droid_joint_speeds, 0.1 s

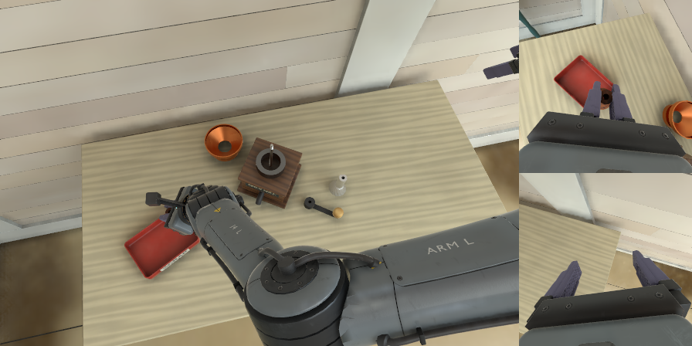R joints -33 -1 -1 138 10 -76 165, 338 -255 265, 49 -2 -87, 8 -100 6, 94. L joints 56 70 -103 74 -15 -26 -51, 489 646 162, 48 39 -79, 64 -77 0, 20. Torso joints 642. Base. Camera 165 598 955, 34 -22 -92, -55 -84 0

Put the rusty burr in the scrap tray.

[-0.02, -0.04, 0.02, -0.03, -0.02, 0.05, -0.02, 0.00, -0.31, -0.51, -0.11, -1.13, 0.27, 0.46, 0.27, 1.00, 0.015, 0.000, 0.000, 0.00]
